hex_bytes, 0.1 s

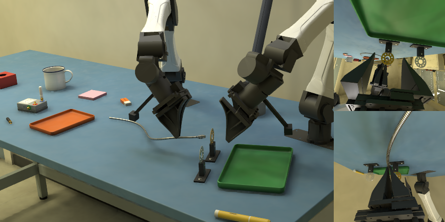R -9 574 1416, 53 77 -36, 39 16 91, 4. L 143 563 1367, -70 69 19, -31 -6 -95, 71. Camera 634, -2 34 94, 100 6 0

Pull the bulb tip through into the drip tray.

7E6807813800800800FFF7FF8058037F9802809362
